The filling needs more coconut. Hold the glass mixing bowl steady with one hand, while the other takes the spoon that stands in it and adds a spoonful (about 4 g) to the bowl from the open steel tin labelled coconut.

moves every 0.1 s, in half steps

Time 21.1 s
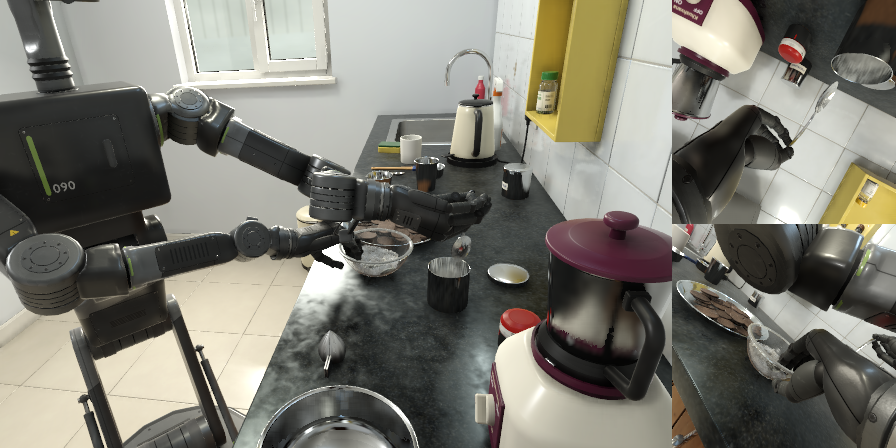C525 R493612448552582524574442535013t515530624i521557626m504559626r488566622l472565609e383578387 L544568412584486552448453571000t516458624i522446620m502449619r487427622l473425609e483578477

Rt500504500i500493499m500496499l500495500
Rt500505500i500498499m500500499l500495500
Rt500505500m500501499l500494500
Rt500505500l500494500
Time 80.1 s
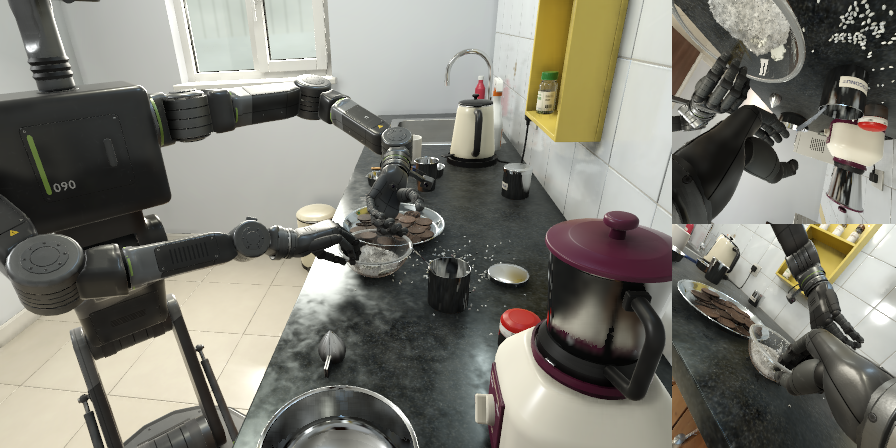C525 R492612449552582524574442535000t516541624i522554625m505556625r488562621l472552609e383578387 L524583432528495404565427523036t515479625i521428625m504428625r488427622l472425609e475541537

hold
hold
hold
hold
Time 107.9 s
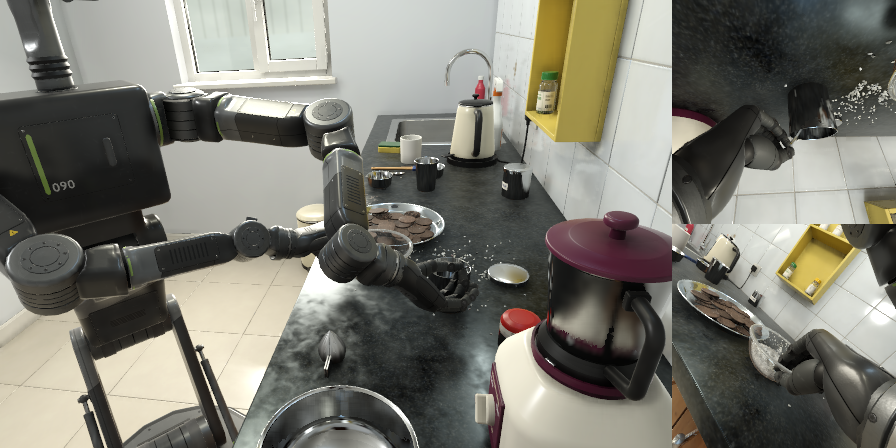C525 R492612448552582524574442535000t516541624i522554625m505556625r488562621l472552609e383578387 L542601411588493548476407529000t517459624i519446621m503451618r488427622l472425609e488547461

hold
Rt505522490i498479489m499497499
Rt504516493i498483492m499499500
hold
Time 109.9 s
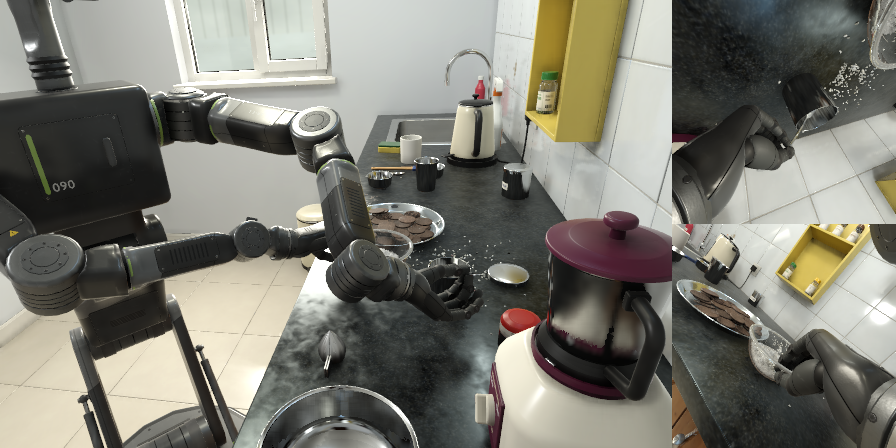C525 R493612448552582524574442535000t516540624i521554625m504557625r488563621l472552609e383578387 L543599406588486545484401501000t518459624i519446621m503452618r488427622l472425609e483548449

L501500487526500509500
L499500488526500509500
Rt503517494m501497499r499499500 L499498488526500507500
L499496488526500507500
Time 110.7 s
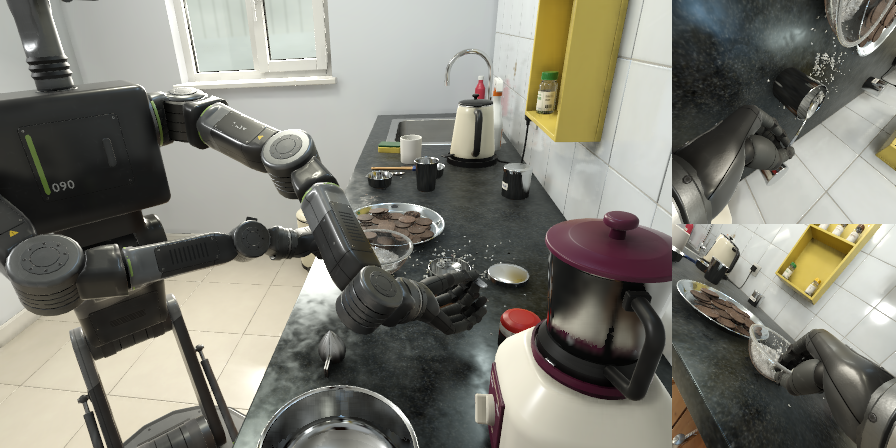C525 R493612448552582524574442535000t515540624i521554625m505557625r487563622l472552609e383578387 L545598400590481539494406466000t518459624i519446621m503452617r488427622l472425609e472555434

L500480492513500503500
L498478492513502503500
L497480495511500504500
L497486497507500503500
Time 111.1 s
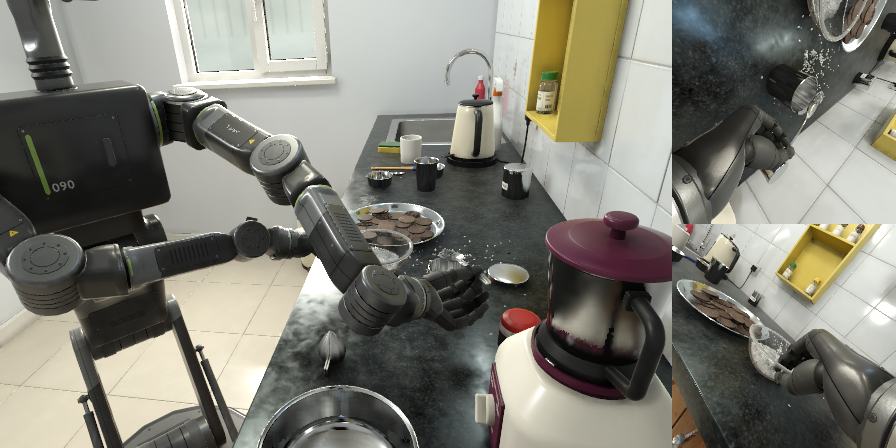C525 R493612448552582524574442535000t515540624i521554625m505557625r487563622l472552609e383578387 L546595399591480537497409459000t518459624i519446621m503452617r488427622l472425609e468556430

L496492499
hold
hold
hold
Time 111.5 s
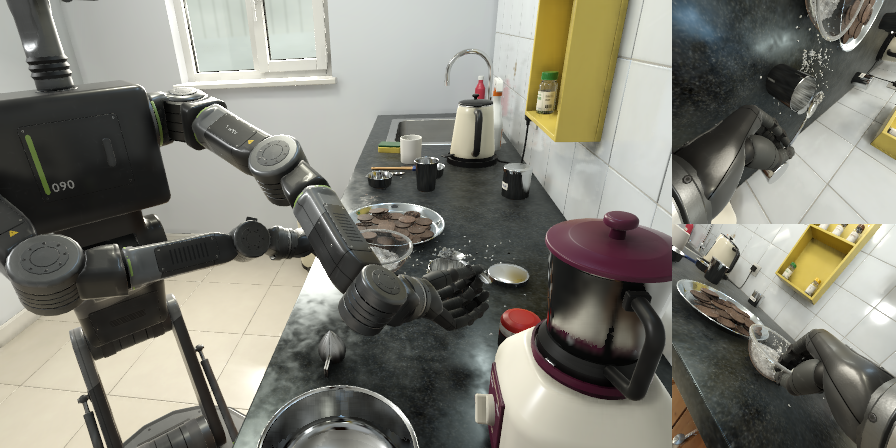C525 R493612448552582524574442535000t515540624i521554625m505557625r487563622l472552609e383578387 L546594398591480537497409458000t518459624i519446621m503452617r488427622l472425609e468556429

hold
hold
hold
hold
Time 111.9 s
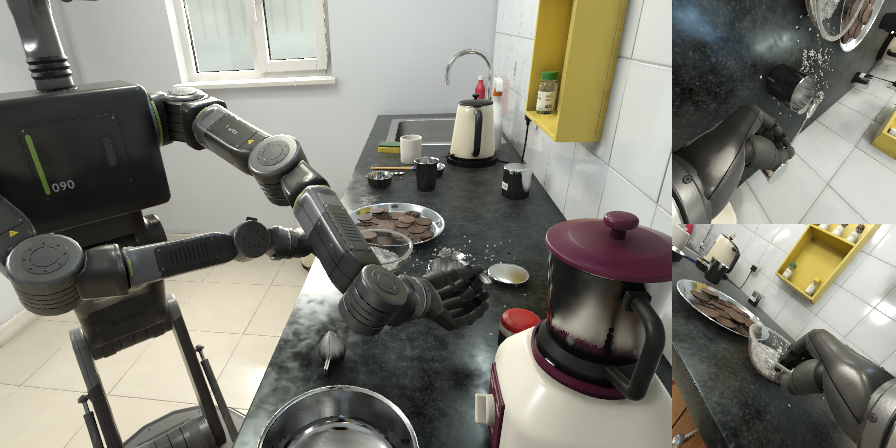C525 R493612448552582524574442535000t515540624i521554625m505557625r487563622l472552609e383578387 L546594398591480537497409458000t518459624i519446621m503452617r488427622l472425609e468556429

hold
hold
hold
hold
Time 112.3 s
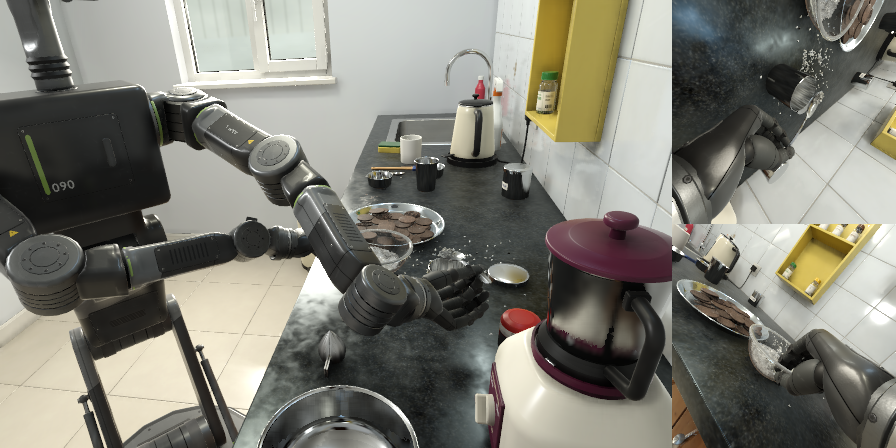C525 R493612448552582524574442535000t515540624i521554625m505557625r487563622l472552609e383578387 L546594398591480537497409458000t518459624i519446621m503452617r488427622l472425609e468556429

hold
hold
hold
hold
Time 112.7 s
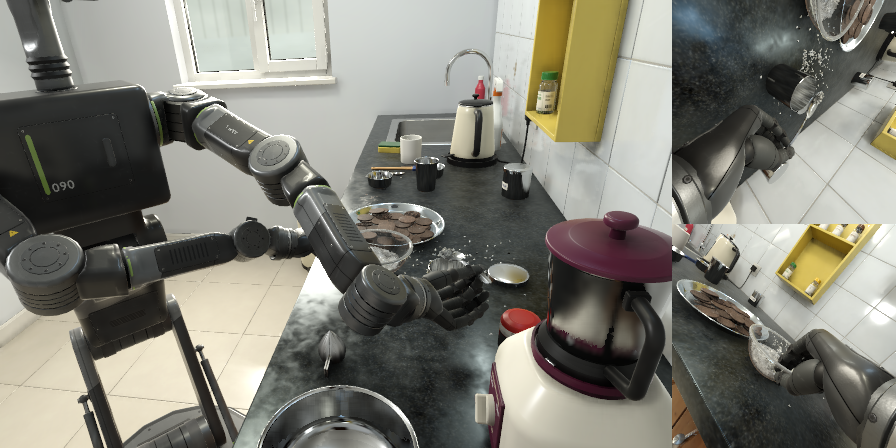C525 R493612448552582524574442535000t515540624i521554625m505557625r487563622l472552609e383578387 L546594398591480537497409458000t518459624i519446621m503452617r488427622l472425609e468556429

hold
hold
hold
hold
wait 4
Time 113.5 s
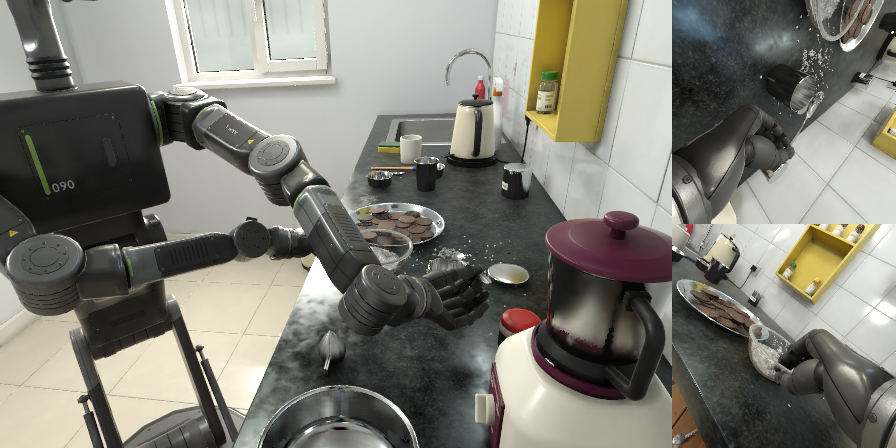C525 R493612448552582524574442535000t515540624i521554625m505557625r487563622l472552609e383578387 L546594398591480537497409458000t518459624i519446621m503452617r488427622l472425609e468556429

Ri498484493m500497498r501498499
hold
hold
hold
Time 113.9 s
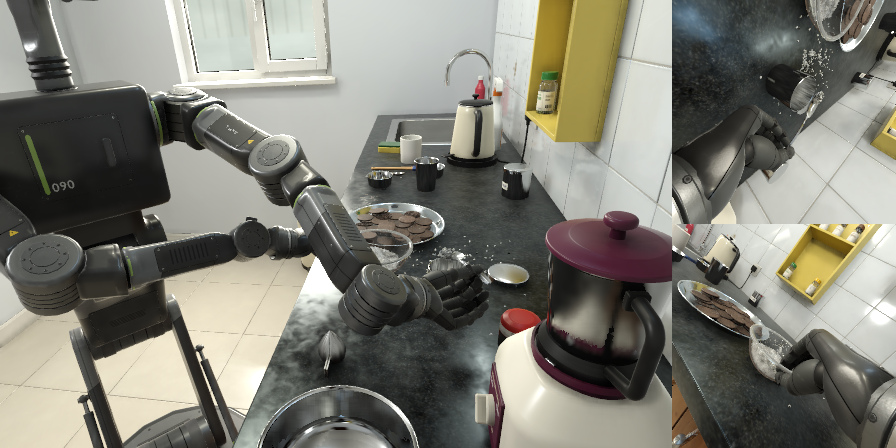C525 R492612448552582524574442535000t515540624i519554625m504557625r488563621l472552609e383578387 L546594398591480537497409458000t518459624i519446621m503452617r488427622l472425609e468556429

Ri502485494r500499500
hold
hold
hold
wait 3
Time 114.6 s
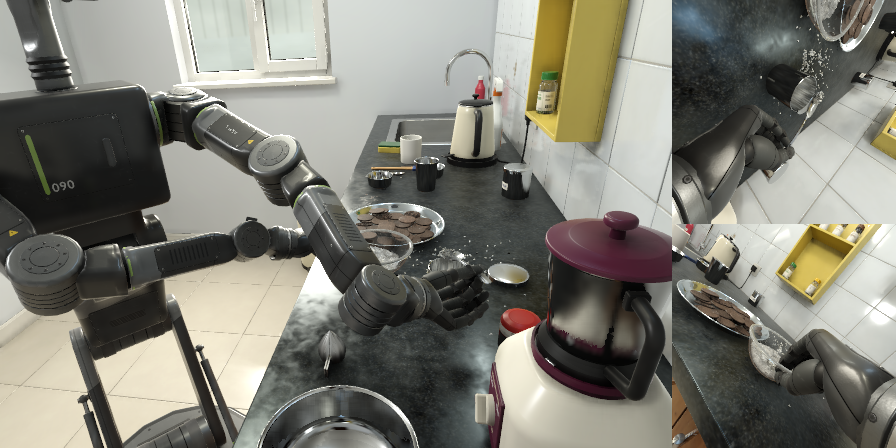C525 R492612448552582524574442535000t515541624i520554626m504557625r488563621l472552609e383578387 L546594398591480537497409458000t518459624i519446621m503452617r488427622l472425609e468556429

hold
hold
hold
hold
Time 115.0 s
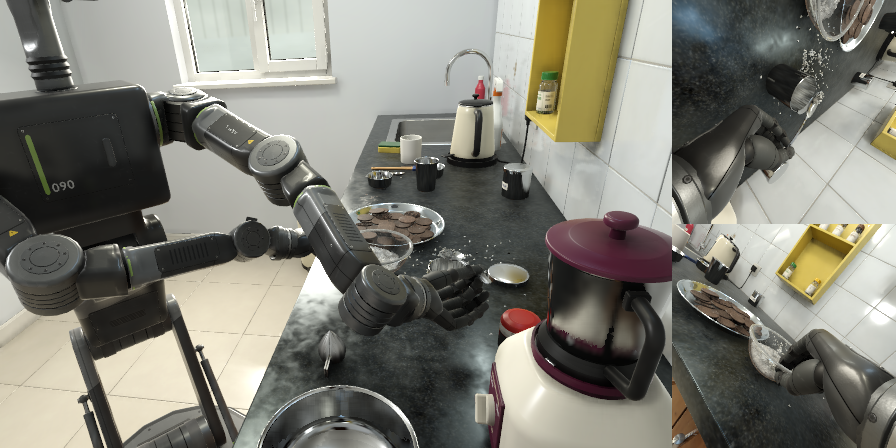C525 R492612448552582524574442535000t515541624i520554626m504557625r488563621l472552609e383578387 L546594398591480537497409458000t518459624i519446621m504452617r488427622l472425609e468556429

hold
hold
hold
hold
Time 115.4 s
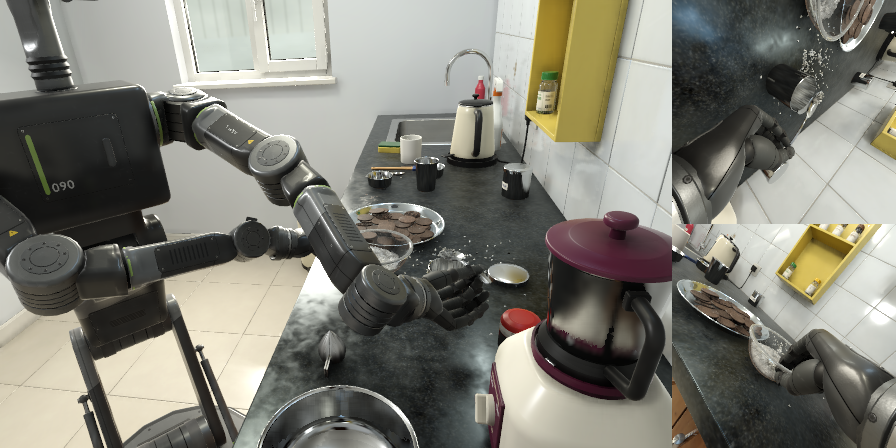C525 R492612448552582524574442535000t515541624i520554626m504557625r488563621l472552609e383578387 L546594398591480537497409458000t518459624i519446621m504452617r488427622l472425609e468556429

hold
hold
hold
hold
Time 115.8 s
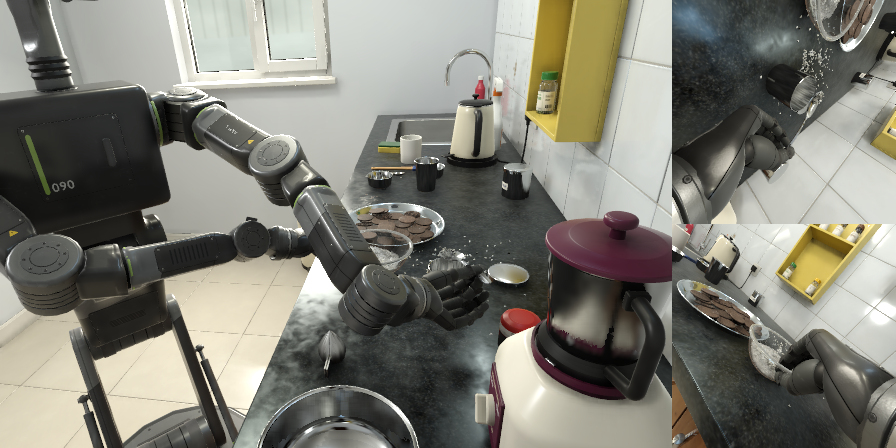C525 R492612448552582524574442535000t515541624i520554626m504557625r488563621l472552609e383578387 L546594398591480537497409458000t518459624i519446621m504452617r488427622l472425609e468556429

hold
hold
hold
hold
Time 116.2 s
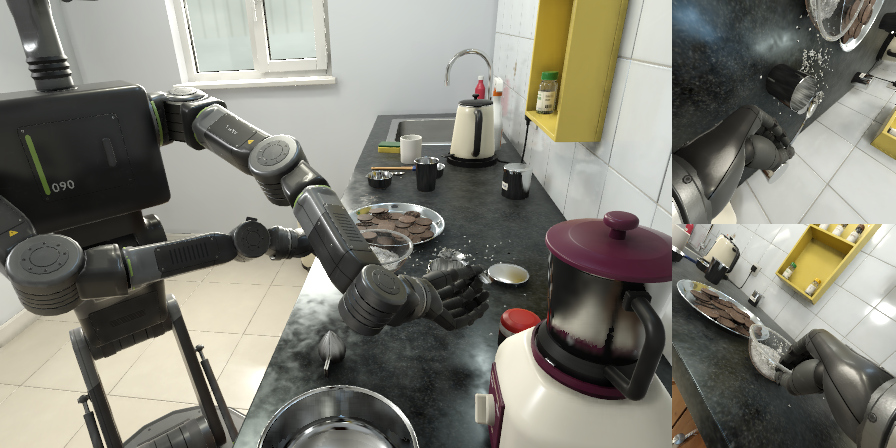C525 R492612448552582524574442535000t515541624i520554626m504557625r488563621l472552609e383578387 L546594398591480537497409458000t518459624i519446621m504452617r488427622l472425609e468556429

hold
hold
hold
hold
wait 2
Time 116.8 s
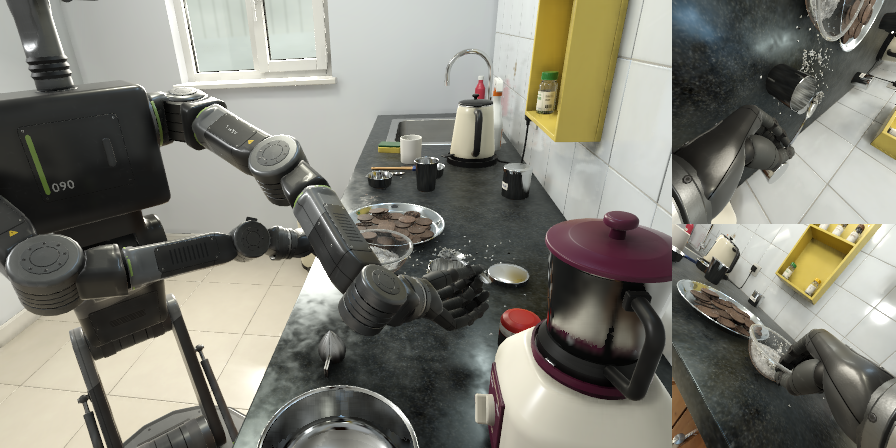C525 R492612448552582524574442535000t515541624i520554626m504557625r488563621l472552609e383578387 L546594398591480537497409458000t518459624i519446621m504452617r488427622l472425609e468556429

hold
hold
hold
hold
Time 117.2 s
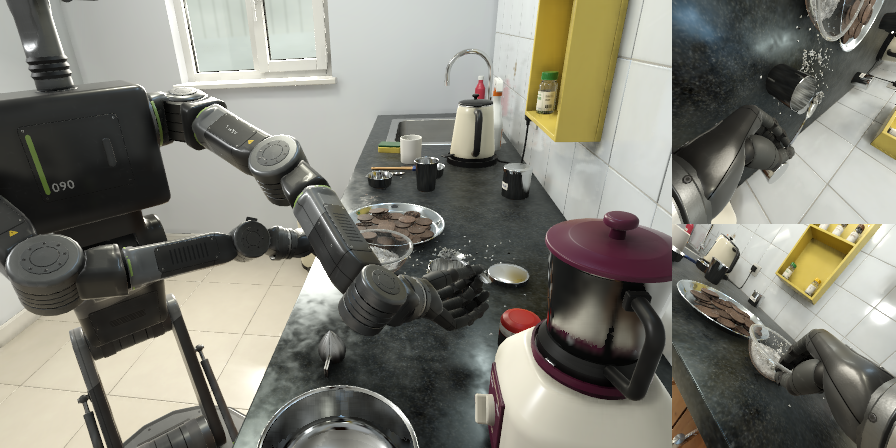C525 R492612448552582524574442535000t515541624i520554626m504557625r488563621l472552609e383578387 L546594398591480537497409458000t518459624i519446621m504452617r488427622l472425609e468556429

hold
hold
hold
hold
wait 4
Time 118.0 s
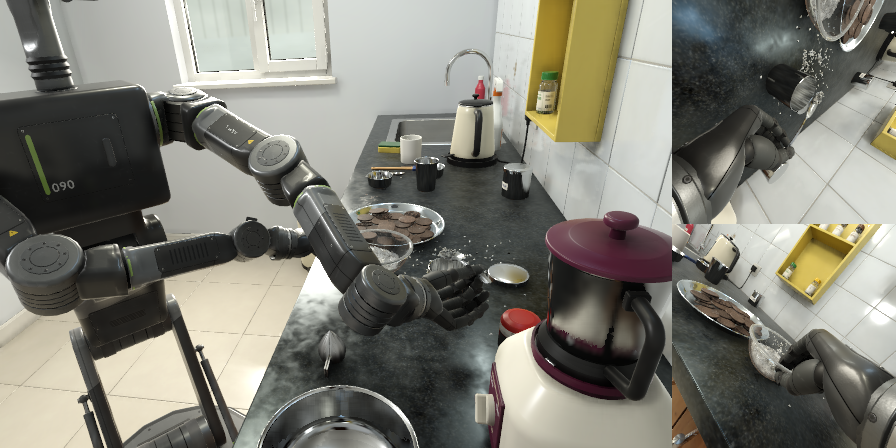C525 R492612448552582524574442535000t515541624i520554626m504557625r488563621l472552609e383578387 L546594398591480537497409458000t518459624i519446621m504452617r488427622l472425609e468556429

L495492505
L493486508
L490478510502498502500
L487474515
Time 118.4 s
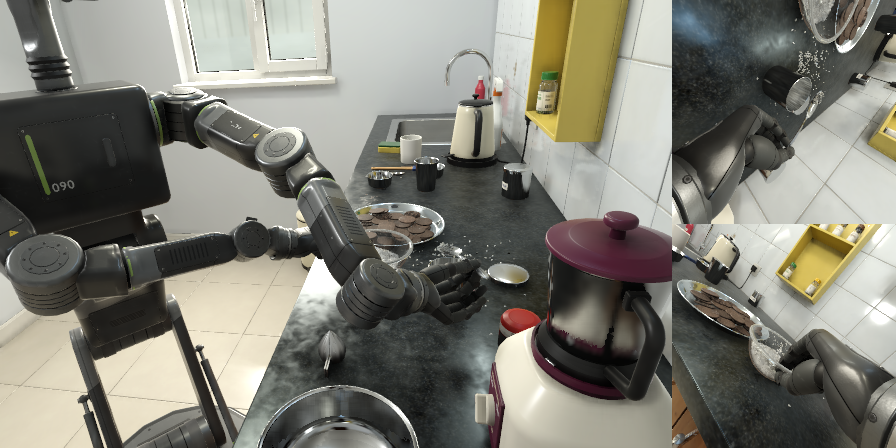C525 R492612448552582524574442535000t515541624i520554626m504557625r488563621l472552609e383578387 L544592399591480537498410457000t518459624i519446621m504452617r488427622l472425609e470553432

L482474520502498502500
L479474525500498502500
L472478531501496504500
L469482537501494504500
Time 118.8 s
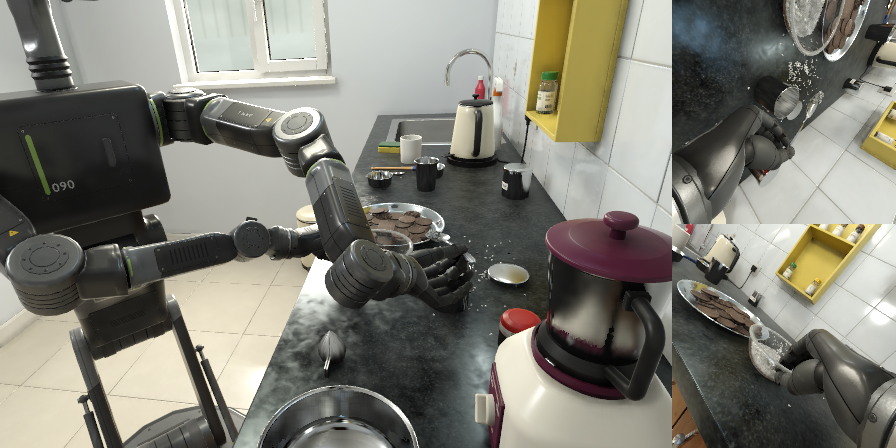C525 R492612448552582524574442535000t515541624i520554626m504557625r488563621l472552609e383578387 L540588405591482538501410456000t518459624i519446621m503452617r488427622l472425609e478547439

L466484542499494504500
L463486545497494503500
L463488545497494503500
L465494547497492505500e520482536
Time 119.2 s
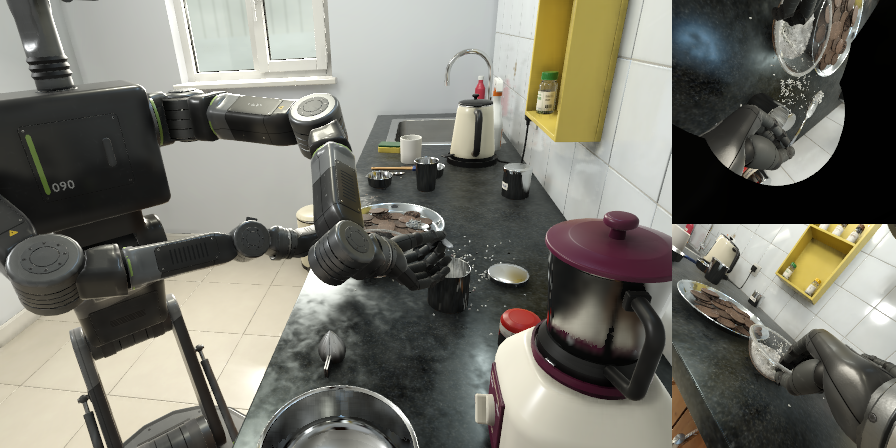C525 R492612448552582524574442535000t515541624i520554626m504557625r488563621l472552609e383578387 L534586413590485541504409458000t518459624i519446621m503452617r488427622l472425609e484542449

L467496546497490505500e516476533
L469498546495490503500e515480530
L473500545491488504500e514480534
L477504544487486505500e513484532
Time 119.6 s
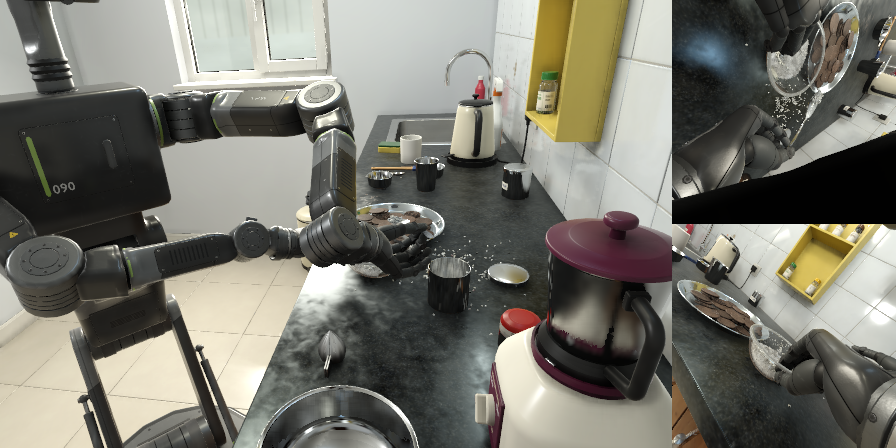C525 R492612448552582524574442535000t515541624i520554626m504557625r488563621l472552609e383578387 L527586424587491549511407464000t518459624i519446621m503452617r488427622l472425609e487538456

Rt503518493i500484493r499498499 L482502539482486504500e512480536
L487508534479488505500e511486539
Rt503516493i500486493m499497498 L493506526472490502500e514494544
Rr500499500 L498510521466492501500e514498552
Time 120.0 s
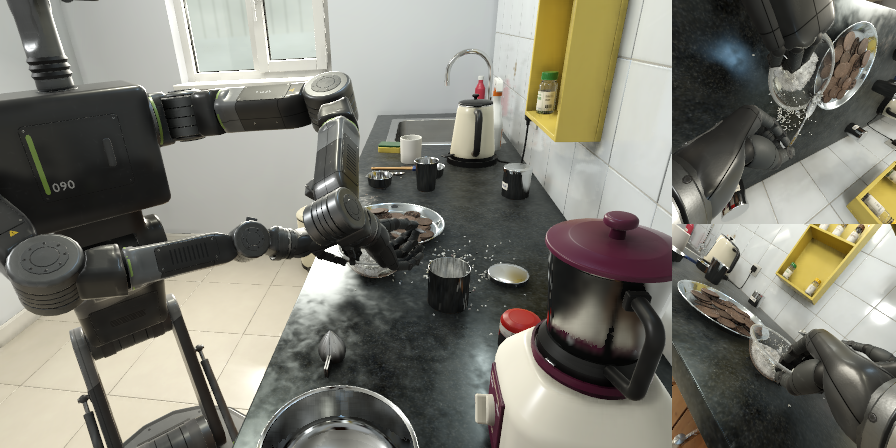C525 R492612449552582524574442535000t515541624i520554626m504557625r487562621l472552609e383578387 L525589430583501556515404479000t518459624i519446621m503452617r488427622l472425609e490535465

L504506518462494502500
Rt503518493i500485493m500498499l501500500 L503506516461496500500
Rt503519492i500484493m501497499l500501500 L501500516460498496500
Rr500498499l501500500 L498496517460502494500
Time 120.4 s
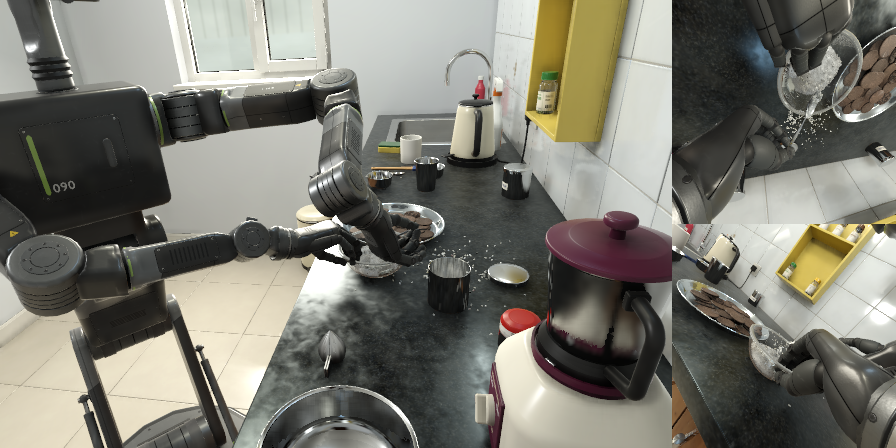C525 R493612448552582524574442535000t516541624i522554625m504557625r487563622l472552609e383578387 L526591434581518555515402511000t518459624i519446621m503452617r488427622l472425609e492534477

Ri499485494l500501500 L494492520462504494500
L490488521463506492500
L486486521465510489500
Ri497486494l501500500 L484484520469512488500
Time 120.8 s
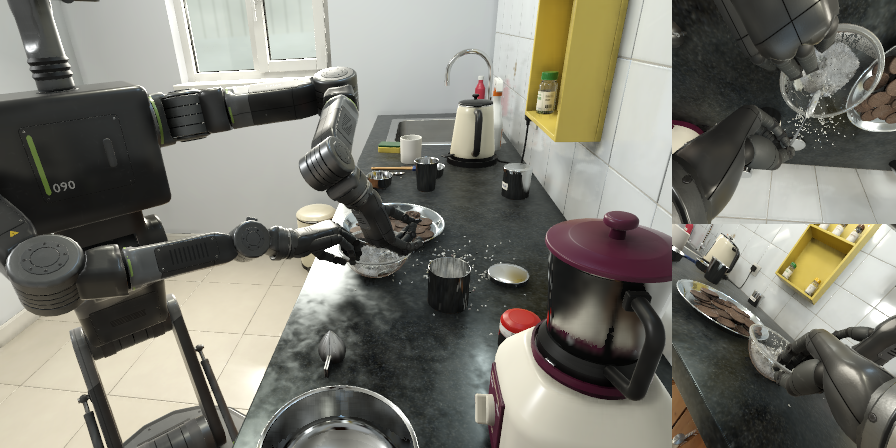C525 R493612448552582524574442535000t517541624i524554626m504557625r487563621l473552609e383578387 L524589438586526544510407535000t518459624i519446621m503452617r488427622l472425609e492534494

L487486517476510493500
Rt501520491m500496498 L490490510485506495500
Ri497485493 L495494505
Rt501520492 L496496501498502498500
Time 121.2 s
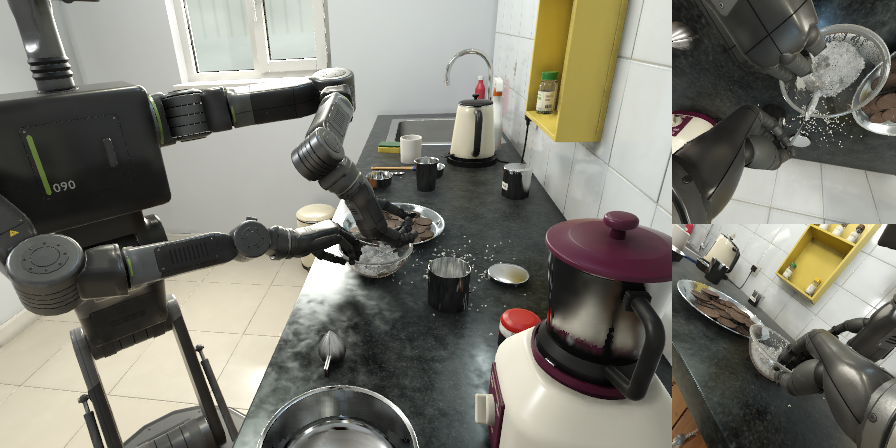C525 R492612449552582524574442535000t517541624i523555626m504557625r487563621l473552608e383578387 L523588440588527538509411544000t518459624i519446621m503452617r488427622l472425609e491535503

hold
hold
hold
hold
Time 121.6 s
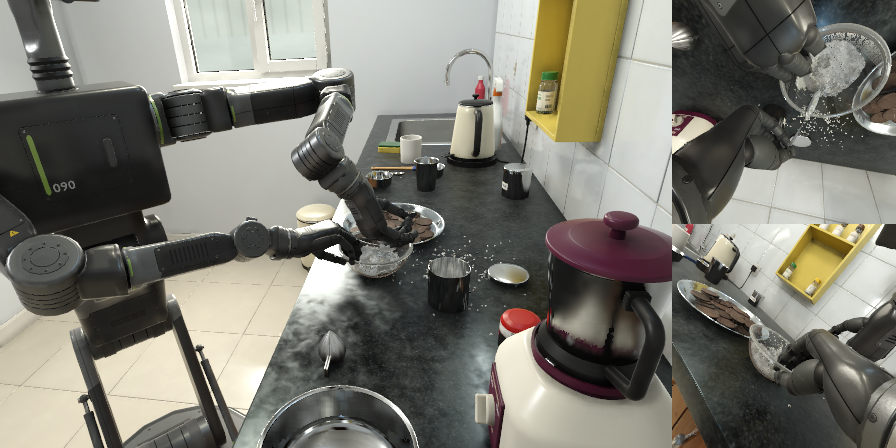C525 R492612449552582524574442535000t517541624i523554625m504557625r487563621l473552608e383578387 L523588440588527538509411544000t518459624i519446621m503452617r488427622l472425609e490535504

hold
L501488496
L506476490
L512462481
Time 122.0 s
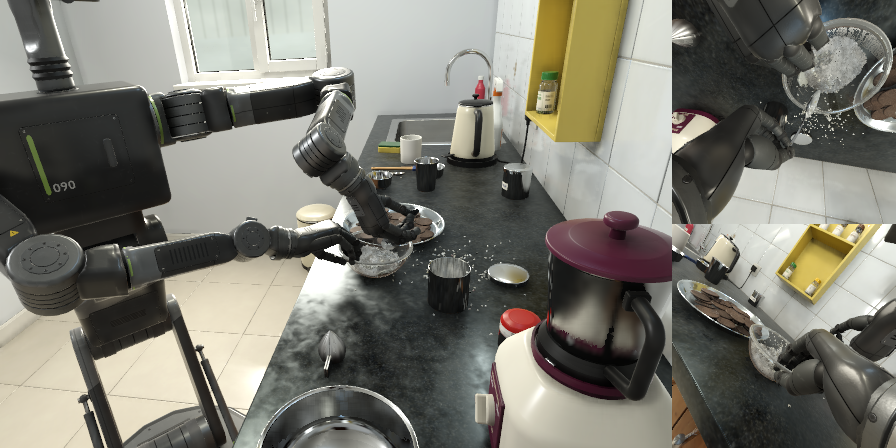C525 R492612449552582524574442535000t517541624i523554625m504557625r487563621l473552608e383578387 L524585438588527538509411544000t518459624i519446621m503452617r488427622l472425609e491535503

L520452471
L529450457500500498500
L539452444
Rt500520492i497484493 L545462437500502498500
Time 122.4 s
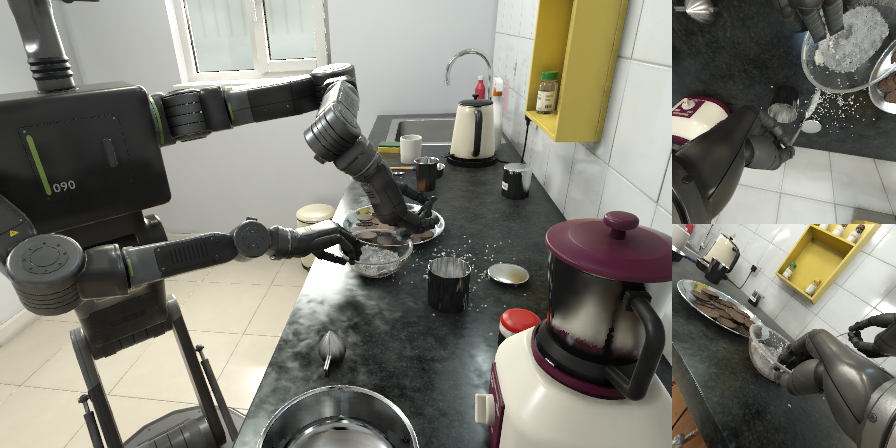C525 R492612448552582524574442535000t517541624i523554625m504557625r487563621l473552608e383578387 L532576429589527538508411544000t518459624i519446621m503452617r488427622l472425609e492532496

L549472434
L549488434499502496500
L550496432497502497500
Rl499501501 L545502437e496498435
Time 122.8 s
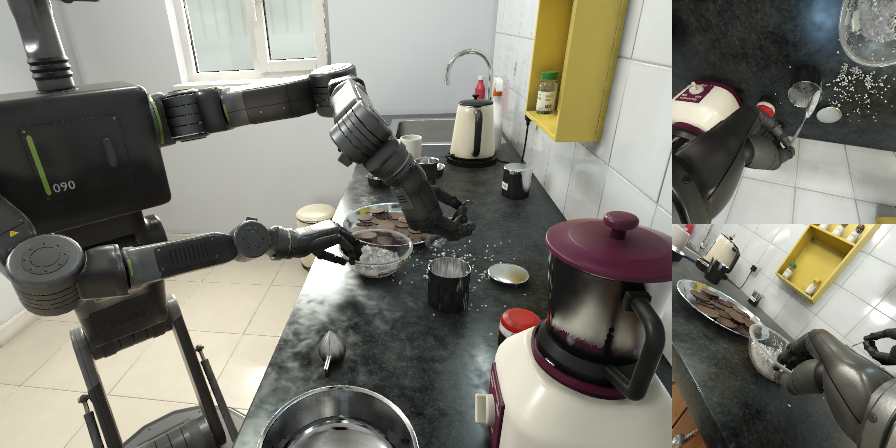C525 R493612448552582524574442535000t517541624i524554626m504557625r487563621l474552609e383578387 L543574414589526537507411545000t518459624i519446621m503452617r488427622l472425609e492531482

Rl500500501 L537504447500502498500e494498444
L529504463
L517504476500502498500
L506500489
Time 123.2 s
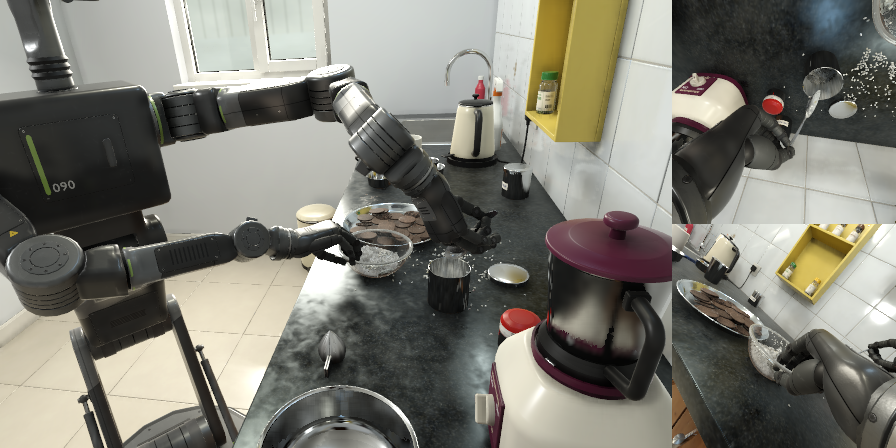C525 R493612448552582524574442535000t516541624i524554626m504557625r487563621l473552609e383578387 L549575407590525536507411545000t518459624i519446621m503452617r488427622l472425609e491531472

Rt499520492m500497499r501498499l502500499
hold
Rt500520491i496483492l499501500
L497498503500500498500
Rt500522490m500496498 L493502504498498492500
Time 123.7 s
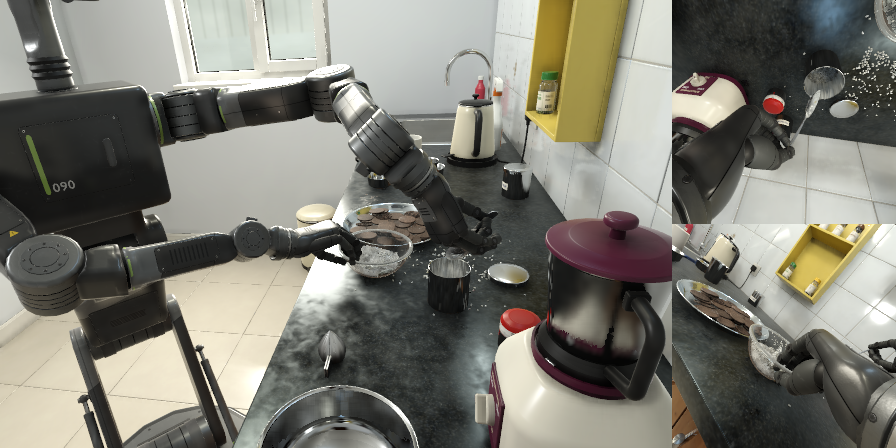C525 R493612448552582524574442534000t516541624i524554626m504557625r488563621l473552609e383578387 L549575407590525536506411546000t518459624i519446621m503452617r488427622l472425609e491531472

Rt499520491 L487510505497496484500
Rt499516494i496485494m500497499r500499500 L479520509495492477500
Ri496485493 L476530511494490471500
Rm500498499l501500500 L477536509492490471500
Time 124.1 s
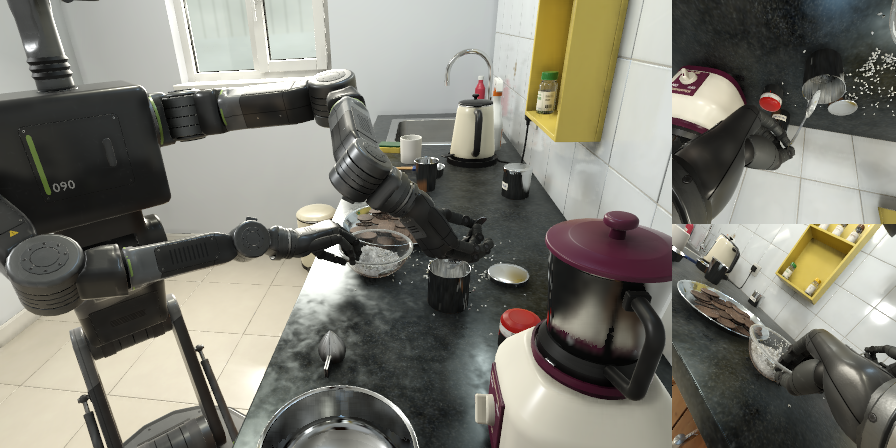C525 R492612449552582524574442535000t515541624i520554625m504557625r488563621l472552609e383578387 L546580409591510540488414549000t518459624i519446621m503452617r488427622l472425609e491533473

L481540506491492475500
L485540505490492482500
L489542505491494486500
L491536504491496488500
